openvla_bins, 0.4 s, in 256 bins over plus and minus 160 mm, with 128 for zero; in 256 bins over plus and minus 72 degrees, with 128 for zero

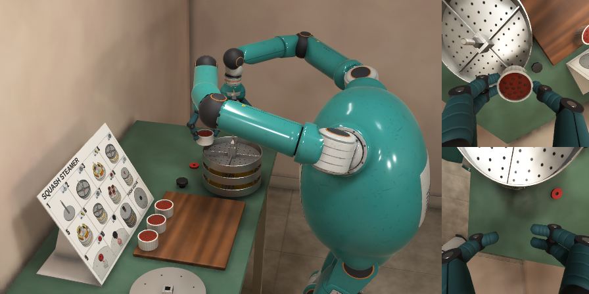R 38 -94 2085, -2 87 49, -99 3 -10, 47, tips 0 -34 132, 12 30 130, -12 30 131. L -52 -45 1930, -3 87 49, -82 26 -51, 51, tips 0 35 145, 12 -33 147, -12 -33 147. Base. Camera 1097, 2 -87 -49

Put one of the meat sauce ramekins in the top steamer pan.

130 129 185 127 129 128 92 128 128 128 128 128 129 128 128 128 167 122 150 129 129 128 73 128 128 128 128 128 128 128 128 128 128 128 128
